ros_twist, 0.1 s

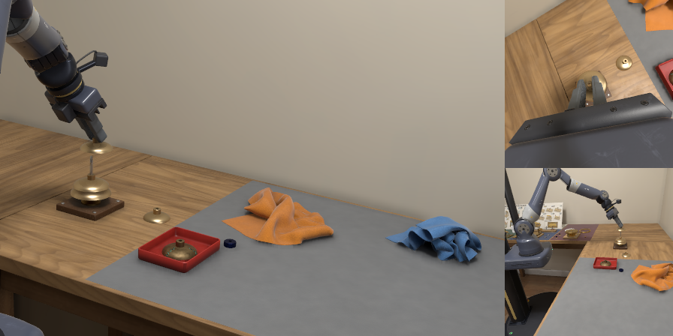R 680 60 965, 52 -23 -82, -40 -92 1, 15. Base. Camera -688 -541 1403, 93 19 -31, 22 -97 8

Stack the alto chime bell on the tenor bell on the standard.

twist: {linear: {x: 0.001, y: 0.029, z: -0.041}, angular: {x: -0.01, y: 0.00, z: 0.06}}
gripper: {position: 0.000}
cmd_vel: {linear: {x: 0.000, y: 0.000}, angular: {z: 0.00}}
